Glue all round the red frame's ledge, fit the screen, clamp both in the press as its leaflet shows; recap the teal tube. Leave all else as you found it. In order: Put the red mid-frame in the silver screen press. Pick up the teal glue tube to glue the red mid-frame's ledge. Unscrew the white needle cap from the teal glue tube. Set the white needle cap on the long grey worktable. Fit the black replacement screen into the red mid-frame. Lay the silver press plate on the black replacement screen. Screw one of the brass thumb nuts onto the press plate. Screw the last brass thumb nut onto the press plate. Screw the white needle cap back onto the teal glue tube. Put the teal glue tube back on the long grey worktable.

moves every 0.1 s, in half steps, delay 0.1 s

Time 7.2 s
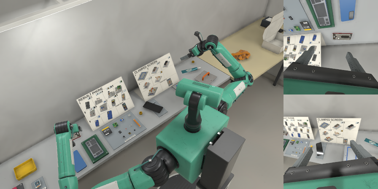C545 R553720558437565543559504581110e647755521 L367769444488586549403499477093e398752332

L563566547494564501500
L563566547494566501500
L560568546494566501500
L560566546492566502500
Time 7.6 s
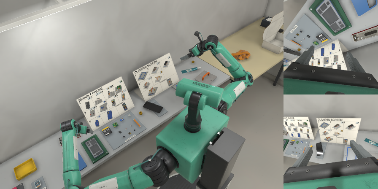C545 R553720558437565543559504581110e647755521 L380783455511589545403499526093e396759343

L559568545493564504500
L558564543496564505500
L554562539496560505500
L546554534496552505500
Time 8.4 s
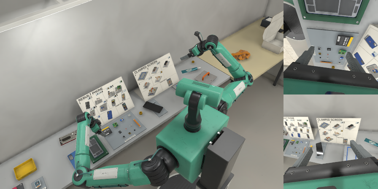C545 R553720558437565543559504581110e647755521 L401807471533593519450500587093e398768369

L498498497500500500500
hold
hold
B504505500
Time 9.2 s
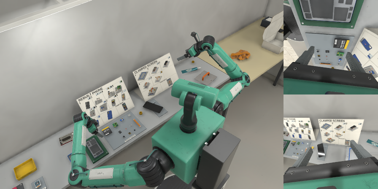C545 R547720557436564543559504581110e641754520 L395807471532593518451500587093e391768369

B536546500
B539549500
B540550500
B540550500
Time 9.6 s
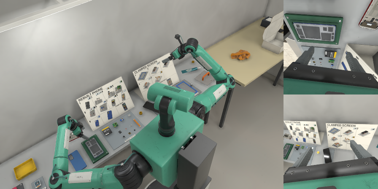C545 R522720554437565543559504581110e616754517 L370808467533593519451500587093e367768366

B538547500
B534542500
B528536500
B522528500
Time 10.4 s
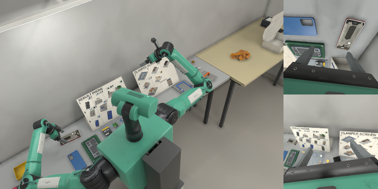C545 R484720549437565543559504581110e580755512 L332808463533593519451500587093e330768361

hold
hold
hold
hold
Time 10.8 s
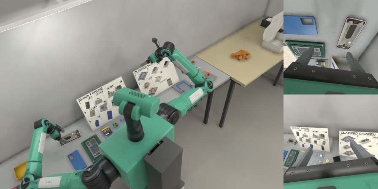C545 R485720549437565543559504581110e580755512 L333808463533593518451500587093e331768361

hold
hold
hold
L494506506
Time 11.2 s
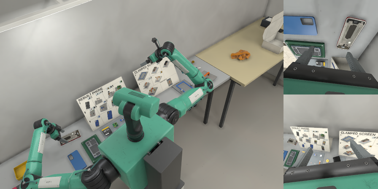C545 R485720549437565543559504581110e580755512 L333808463533593519451500587093e331768361

L486516515
L476532532
L465544545
L461550549
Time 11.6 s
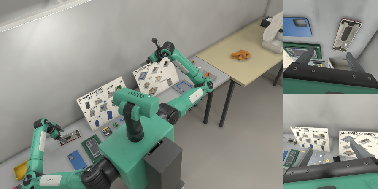C545 R485720549437565543559504581110e580755512 L329813468533593518451500587093e331769366

L463548548
L472536536
L480522522
L489508509
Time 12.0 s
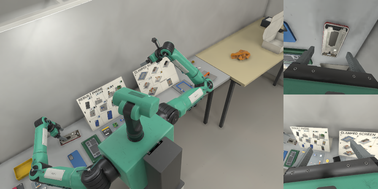C545 R485720549437565543559504581110e580755512 L323822478534592518451501587093e335771379

hold
hold
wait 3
L500498496
hold
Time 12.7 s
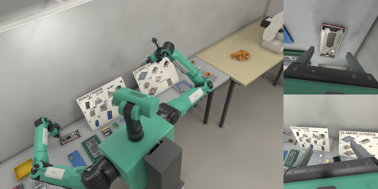C545 R485720549437565543559504581110e580755512 L322823479533593518451500587093e336771381

hold
hold
L501510497
L503526496
L504540495500502500500
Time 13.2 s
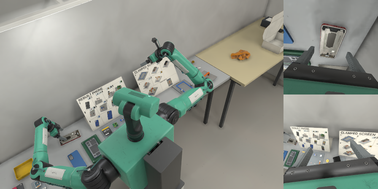C545 R485720549437565543559504581110e580755512 L321824478533593518451500587093e336771380

L504544495
L503538496
L501526497
L501514497
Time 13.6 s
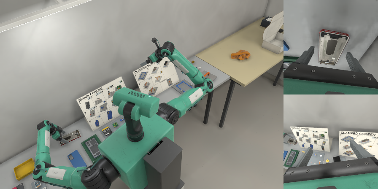C545 R485720549437565543559504581110e580755512 L322833478533593518452500588093e338774381

hold
hold
hold
L501498497501500502496
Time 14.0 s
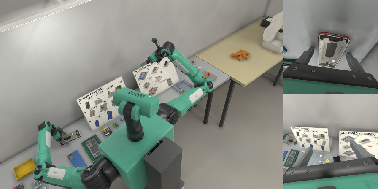C545 R485720549437565543559504581110e580755512 L322835478533593518452500588093e338775381

hold
L501498497500500500496
hold
L499498498500500500496
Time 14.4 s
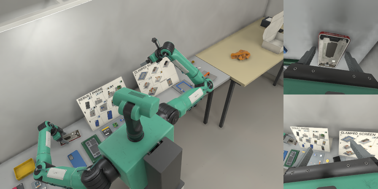C545 R485720549437565543559504581110e580755512 L322835478533593518452500588085e338775381

hold
L501498497500500500496
hold
L501498497500500500496
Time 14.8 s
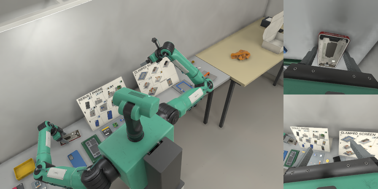C545 R485720549437565543559504581110e580755512 L322835478533593518452500588077e338775381

hold
L501498497500500500496
hold
L501490497
L501478497
L505464493500496500500
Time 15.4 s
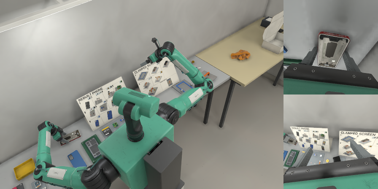C545 R485720549437565543559504581110e580755512 L322834478533593518452500588075e338775381

L514452485502488499500
L534448474502474499500
L555450460502456499500
L569454452499444498500
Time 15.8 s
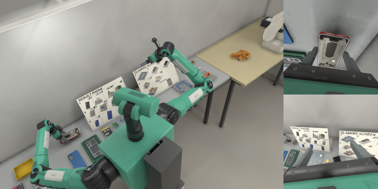C545 R485720549437565543559504581110e580755512 L326825476530593521443500582075e335773374

L577456454501440497500
L580458462501440497500
L577462470499438498500
L578468479499438498500e505512481
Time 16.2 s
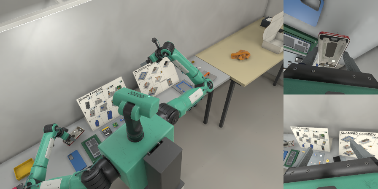C545 R485720549437565543559504581110e580755512 L341816466519593533414499551075e332774356

L580472487499438498500
L580474496500438500500
L582476502500438500500
L581480510502438499500
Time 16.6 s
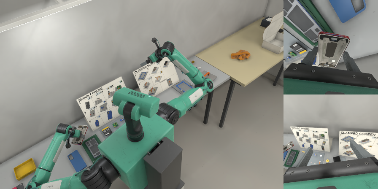C545 R485720549437565543559504581110e580755512 L358810464502593537400499507075e333776355

L581484518500438500500
L578488525500442500500
L572490526500448500500e533520596
L557492521500458500500e524504580
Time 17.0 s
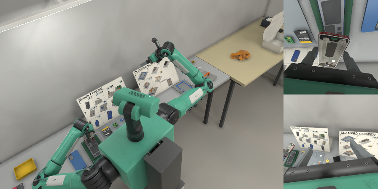C545 R485720549437565543559504581110e580755512 L375807468485592535407500463075e339782371

L537494513500472500500e513490555
L519498505502484499500e505488529
L506498499
hold
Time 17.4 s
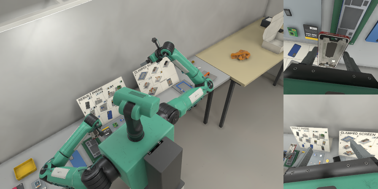C545 R485720549437565543559504581110e580754512 L384806471478592531418500442075e342782384

hold
hold
B500499500
B499495500
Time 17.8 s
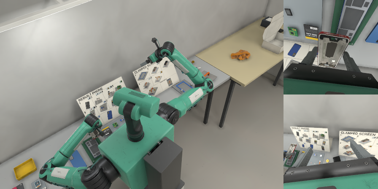C545 R485720549437565543559504581110e580754512 L385806471478592531419500442075e342782384

B498490500
B496484500
B495479500
B493474500
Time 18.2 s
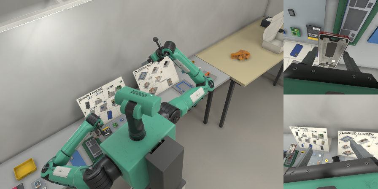C545 R488720551437565543559504581110e583755514 L388806473478592531419501442075e345782386

B492469500
B491464500
B491460500
B490455500
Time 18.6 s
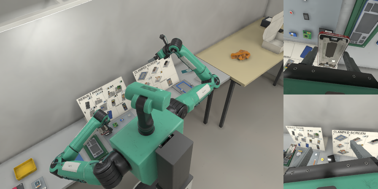C545 R500720558437565543559504581110e595755521 L399806480478592531419500442075e357782393

B488451500
B487447500
B486443500
B485440500
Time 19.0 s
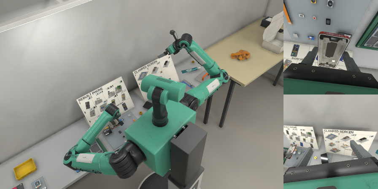C545 R518720570437565543559504581110e613755532 L417806492478592531419500442075e375782404

B485437500
B484435500
B484432500
B483431499
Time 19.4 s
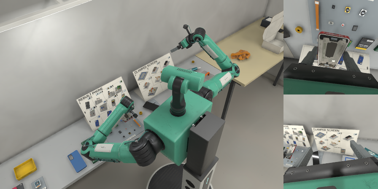C545 R542720585437565543559504581110e636755547 L441806507478592531419500442075e398782419

B483429499
B482428500
B483427500
B483427500
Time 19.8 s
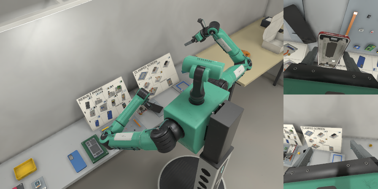C545 R568720601437565543559504581110e663755564 L468806523478592531418500442075e425782436

B482427500
B482428500
B483429500
B483430500
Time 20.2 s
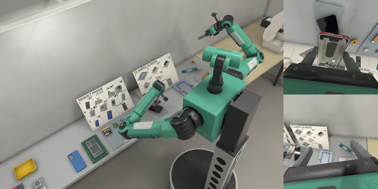C545 R596720618437565543559504581110e690754581 L495806541478592531418500442075e452782453

L499498498 B483431500
B484434500
B485437499
B485439499
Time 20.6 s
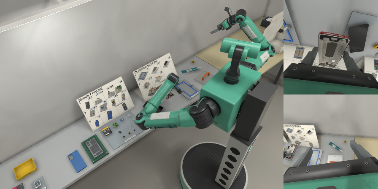C545 R622720635437565543559504581110e716754597 L521806557478592531419500442075e478782469

B486442500
B487446500
B488450500
B489454500
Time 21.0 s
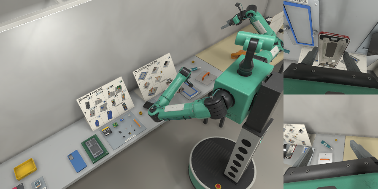C545 R644720648437565543559504581110e738754611 L543806571478592531418500442075e500782483

B490458500
B491462500
B492467500
B493472500
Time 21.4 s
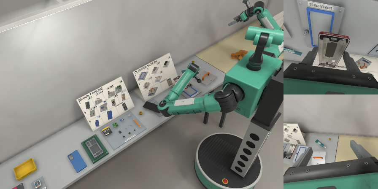C545 R660720658437565543559504581110e754754621 L559806581478592531418500442075e516782493

B495478500
B496483500
B497488500
B498493500
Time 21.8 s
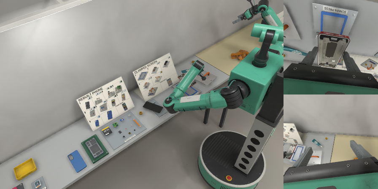C545 R669720664437565543559504581110e763754626 L568806586478592531418500442075e525782498

hold
hold
hold
hold
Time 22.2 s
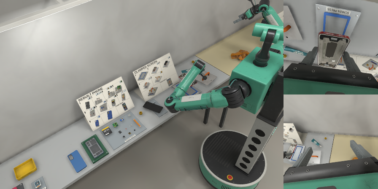C545 R671720665437565543559504581110e765754627 L570806587478592531418500442075e527782499

hold
hold
hold
hold
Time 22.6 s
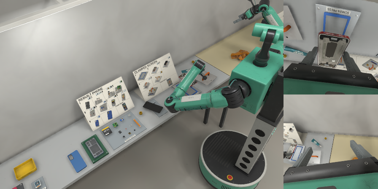C545 R671720665437565543559504581110e765755627 L570806587478592531418500442075e527782500

L497508495
L493522492
L489540488
L485552486
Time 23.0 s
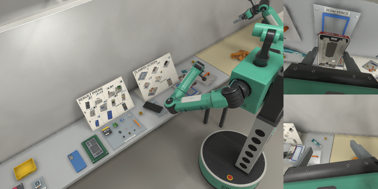C545 R670720665437565543559504581110e765754627 L569809587478592531418500442075e527783498

L485546486
L491530489
L497512495
hold
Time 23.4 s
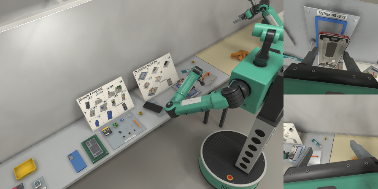C545 R670720665437565543559504581110e765754627 L566818585478592531418500442075e527786492

hold
L500498496
L501500497
L504506500500498500500
L511512503
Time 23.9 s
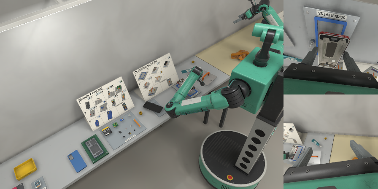C545 R670720665437565543559504581110e765754627 L566819585478592531418500442075e527786492

L514524504500496500500
L512532505499496498500
L507532501
L502524499
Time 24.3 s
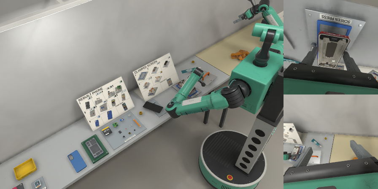C545 R671720665437565543559504581110e765754627 L568824586478593530420500440075e529789494

L499512498
hold
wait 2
L500498496
L502502495
